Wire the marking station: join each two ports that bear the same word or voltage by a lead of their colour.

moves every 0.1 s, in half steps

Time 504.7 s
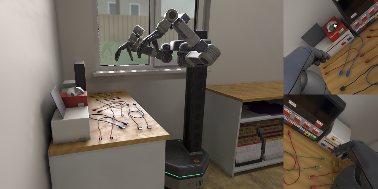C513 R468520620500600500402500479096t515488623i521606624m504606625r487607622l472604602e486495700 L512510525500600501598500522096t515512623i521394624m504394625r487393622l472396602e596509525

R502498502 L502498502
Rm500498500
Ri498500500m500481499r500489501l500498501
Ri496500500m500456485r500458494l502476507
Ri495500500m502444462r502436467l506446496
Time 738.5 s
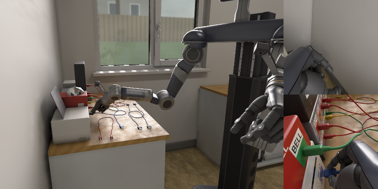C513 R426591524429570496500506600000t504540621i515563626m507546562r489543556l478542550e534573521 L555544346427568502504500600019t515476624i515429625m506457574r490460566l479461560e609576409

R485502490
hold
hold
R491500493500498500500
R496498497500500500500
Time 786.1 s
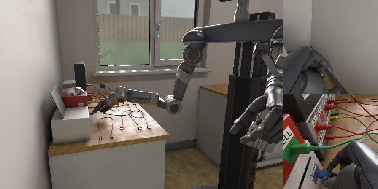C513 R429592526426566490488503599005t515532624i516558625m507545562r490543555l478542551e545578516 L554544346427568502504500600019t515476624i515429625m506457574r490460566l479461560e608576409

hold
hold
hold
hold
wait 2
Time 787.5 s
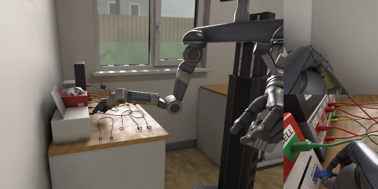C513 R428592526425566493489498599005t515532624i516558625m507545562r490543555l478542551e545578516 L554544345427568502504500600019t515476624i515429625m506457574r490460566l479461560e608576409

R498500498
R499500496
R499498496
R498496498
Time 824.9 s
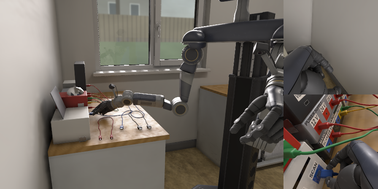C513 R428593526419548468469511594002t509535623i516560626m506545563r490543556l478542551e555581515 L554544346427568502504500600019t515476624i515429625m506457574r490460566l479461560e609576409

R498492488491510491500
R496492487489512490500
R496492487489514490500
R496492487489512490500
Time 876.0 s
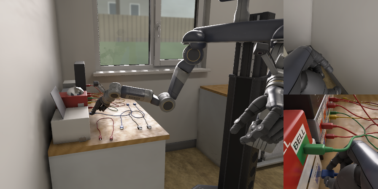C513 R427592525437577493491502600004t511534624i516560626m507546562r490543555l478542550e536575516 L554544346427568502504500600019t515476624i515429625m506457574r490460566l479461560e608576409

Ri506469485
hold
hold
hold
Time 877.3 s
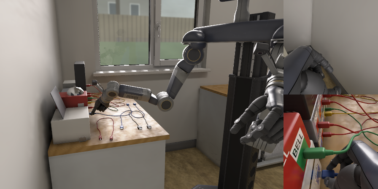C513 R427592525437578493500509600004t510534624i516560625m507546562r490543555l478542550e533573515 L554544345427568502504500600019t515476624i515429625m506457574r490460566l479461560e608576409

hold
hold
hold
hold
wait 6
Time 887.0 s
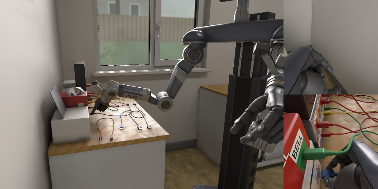C513 R427592525438578493501509600004t512533624i516560626m507546562r490543555l478542550e533573515 L554544346427568502504500600019t515476624i515429625m506457574r490460566l479461560e608576409

hold
hold
hold
hold
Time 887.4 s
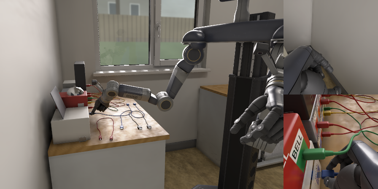C513 R427592525438578493501509600004t511534624i516560626m507546562r490543555l478542550e533573515 L554544346427568502504500600019t515476624i515429625m506457574r490460566l479461560e608576409

hold
hold
hold
hold
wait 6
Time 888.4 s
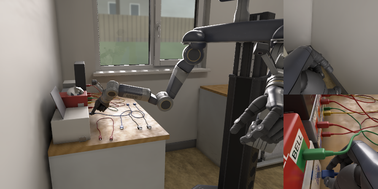C513 R427592525438578493501509600004t511534624i516560626m507546562r490543555l478542550e533573515 L554544346427568502504500600019t515476624i515429625m506457574r490460566l479461560e608576409

hold
R498498500
hold
hold
hold
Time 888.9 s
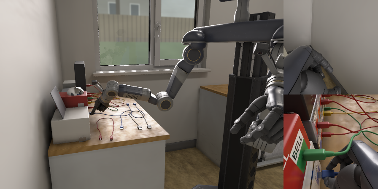C513 R427592526438578493501509600004t511534624i516560626m507546562r490543555l478542550e533573516 L554544345427568502504500600019t515476624i515429625m506457574r490460566l479461560e608576409

hold
hold
hold
hold
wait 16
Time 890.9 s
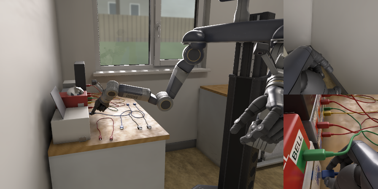C513 R427592526438578493501509600004t510534624i516560626m507546562r490543555l478542550e533573516 L554544346427568502504500600019t515476624i515429625m506457574r490460566l479461560e608576409

hold
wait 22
Rt510531486
hold
hold
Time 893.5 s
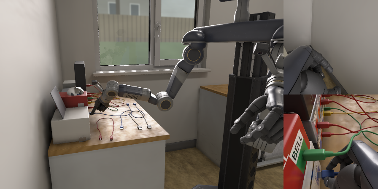C513 R427592526438578493501509600004t511533624i516560626m507546562r490543555l478542550e533573516 L554544345427568502504500600019t515476624i515429625m506457574r490460566l479461560e608576409

R498498498500504502500
R497498495500510502500
R495498493497512506500
R495498491495514509500
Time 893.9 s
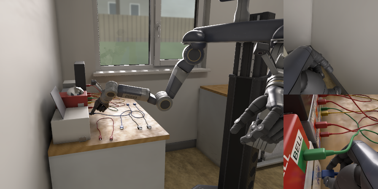C513 R427592525436577496507510599004t512534624i516560626m507546562r490543555l478542550e532573515 L554544346427568502504500600019t515476624i515429625m506457574r490460566l479461560e608576409

R495500491494512515500
R495500493493510521500t507531487e510504501
R497500495493508525500
R499498496493504525500
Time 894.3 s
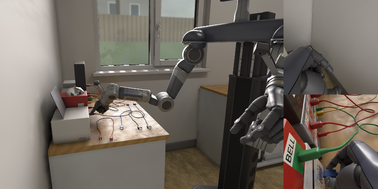C513 R426592524426568498513516598003t509535623i516560626m507546562r490543555l478542550e534574514 L554544345427568502504500600019t515476624i515429625m506457574r490460566l479461560e609576409

R498498498496502518500
hold
hold
Rt512529488
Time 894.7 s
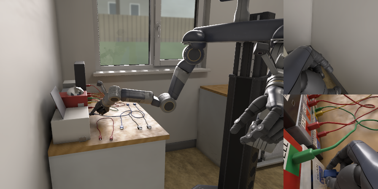C513 R426593524422562498513519597003t508535623i516560626m507546562r490543555l478542550e536575514 L554544345427568502504500600019t515476624i515429625m506457574r490460566l479461560e609576409

R496496497500498502500
hold
hold
hold
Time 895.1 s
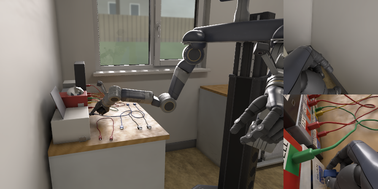C513 R426593524422562498513519597003t509535623i516560626m507546562r490543555l478542550e537575514 L554544345427568502504500600019t515476624i515429625m506457574r490460566l479461560e609576409

hold
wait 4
Rt513529487
hold
hold
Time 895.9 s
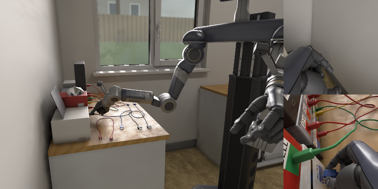C513 R426593524422562498513519597003t510535624i516560626m507546562r490543555l478542550e537575514 L554544345427568502504500600019t515476624i515429625m506457574r490460566l479461560e609576409

hold
hold
hold
hold
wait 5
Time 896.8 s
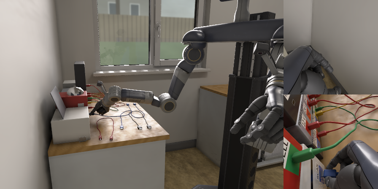C513 R426593524422562498512519597003t510535624i516560626m507546562r490543555l478542550e537575514 L554544345427568502504500600019t515476624i515429625m506457574r490460566l479461560e609576409

R494494501504494503500
R494494501508490503500t513536483i508462479
R490494499506492503500t513537481i508461477
R487494494500496502500t510538480
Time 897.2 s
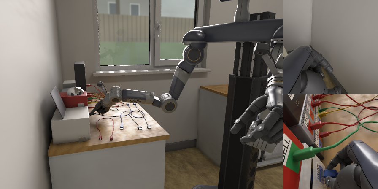C513 R426593524422562496508516598003t509535624i516560626m507546562r490543555l478542550e538575515 L555544345427568502504500600019t515476624i515429625m506457574r490460566l479461560e609576409

R483492494494500501500
R481492491492500501500
R479494489495500503500
R480496487497500504500
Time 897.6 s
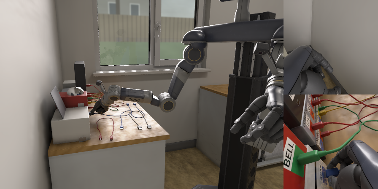C513 R424592524422562495510520598000t504540621i516562626m507546562r490543555l478542550e535574514 L555544346427568503504500600019t515476624i515429625m506457574r490460566l479461560e609576409

Rt516532485
hold
R487498490t518528486
hold
Rt514522491i506466484
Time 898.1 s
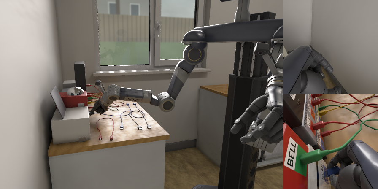C513 R424592524422562496511520597000t503543620i516564626m507546562r490543555l478542550e534574514 L555544346427568503504500600019t515476624i515429625m506457574r490460566l479461560e609576409

R495498495500498502500t505508498i502487497
R500500498500500500500t500499500i500501500
R502500500t500498500i500502500
Rt500497500i499503499
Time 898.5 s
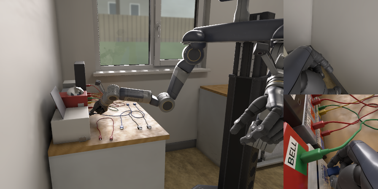C513 R424592523422563496511520597001t502541620i516567627m507546562r490543555l478542550e535574514 L554544345427568502503500600019t515476624i515429625m506457574r490460566l479461560e609576409

Rt501496500i500502499
Rt507490503m500499505r500498504l500499503
R506500503502494502500t509490503m500499506r500499503
R511502506507486507500t509492503i499498499m500498508r500498507l501498506
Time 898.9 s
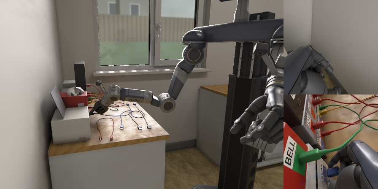C513 R424592524422562494508519598010t508532622i516569626m507544567r490542558l478541553e536575514 L554544345427568502504500600019t515476624i515429625m506457574r490460566l479461560e609576409

R521504511514470514500t508494503i499497500m499499507r500499504l500499503
R530508516519456521500t507496502m499500502
R534510517521452521500t503499501m500500502r500500502l501499503
R530506514519458521500m500500502l501499503
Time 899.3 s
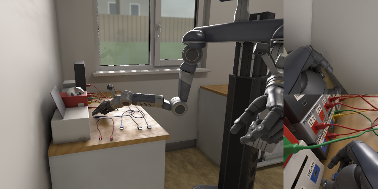C513 R430594526418553477475504597013t515527625i515567626m506543571r490540563l479539557e554580515 L554544346427568502504500600019t515476624i515429625m506457574r490460566l479461560e609576409

R519502509510474514500m500500502r500500502
Rm500500502r500500502l500500502
Rr500500502
hold
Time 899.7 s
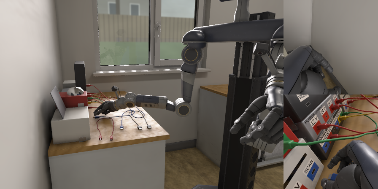C513 R432594527418550472468500595012t515528625i515566626m506543574r490540565l479539560e560582514 L554544345427568503504500600019t515476624i515429625m506457574r490460566l479461560e609576409

R502498502502502500500t500497500i500502500
R508498503503504492500t500495500i500504500
R516500504504506484500
R518500504504508482500
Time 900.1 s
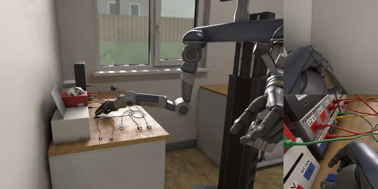C513 R434595528421557476471500596018t515523625i515570626m506543574r490541566l479539560e559581514 L554544345427568502504500600019t515476624i515429625m506457574r490460566l479461560e609576409

R518500504506508483500
R515500506507508481500
R515500506504508482500
R510498503503504490500
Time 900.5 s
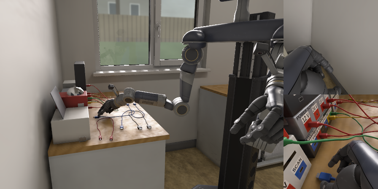C513 R437595529428567483477500597019t515523625i515570626m506543574r490541566l479539560e557581515 L554544345427568502504500600019t515476624i515429625m506457574r490460566l479461560e609576409

R504498501
hold
hold
R500506500498500498500t500507500i500493500
R500512500
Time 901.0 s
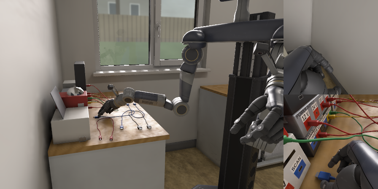C513 R437596529429568483477500597015t515526625i515567626m506543574r490541566l479539560e556581515 L554544345427568502504500600019t515476624i515429625m506457574r490460566l479461560e609576409

R500516498t500507500i500493500
R500516498t500506500i501492500
R500512500t500505500i501493500
R502506502
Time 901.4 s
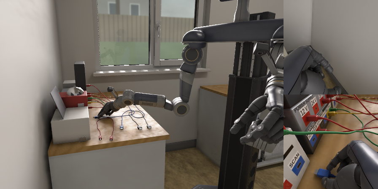C513 R436599529429568483477500597006t515531625i516561627m506543574r490541566l479539560e556581515 L554544345427568502504500600019t515476624i515429625m506457574r490460566l479461560e609576409

Rt501511496i502488495m500500499r500500499l500500499
Rt502522492i504479491m500500497r500500497l501500497
R500502500t502530487i505472486
Rt502529488m500500497r500500497l501501497
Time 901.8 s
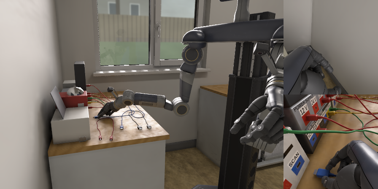C513 R436599529429568483477500597004t516533624i517559626m507543571r490540563l479539557e556581515 L554544345427568502504500600019t515476624i515429625m506457574r490460566l479461560e609576409

Ri503472486m500500497r500500497l501500497
Rm500500497
Rm500500497r500500497l500500498
R500494500
